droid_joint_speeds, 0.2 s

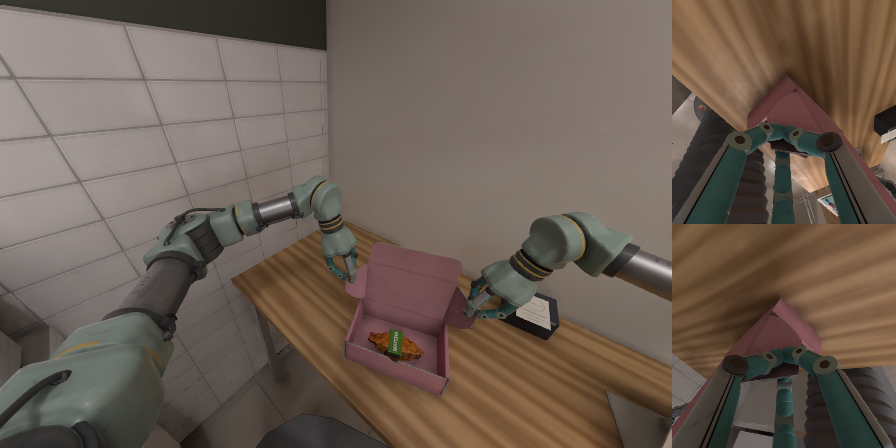R joints 91 37 -89 90 -104 92 8, 540 -130 986, -2 33 -94, -96 -27 -7, 1, tips 0 -8 145, 7 1 146, -9 6 147. L joints 83 41 -75 92 -115 103 3, 536 169 989, -1 -33 -95, 97 -24 7, 0, tips 0 6 146, 7 -3 146, -8 -7 147. Torso joints 372. Base. Camera 109 34 1429, 79 32 -53, 38 -93 0

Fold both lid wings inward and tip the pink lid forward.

[-0.14, 0.10, 0.16, 0.20, 0.00, -0.14, 0.79, 1.00, 0.000, 0.000, 0.000, 0.000, 0.000, 0.000, 0.000, 0.000, 0.000, -0.19, 0.07, 0.21, 0.18, 0.03, -0.11, 0.74, 1.00, 0.000, 0.000, 0.000, 0.000, 0.000, 0.000, 0.000, 0.000, 0.000, 0.000, 0.000, 0.000, 0.00]
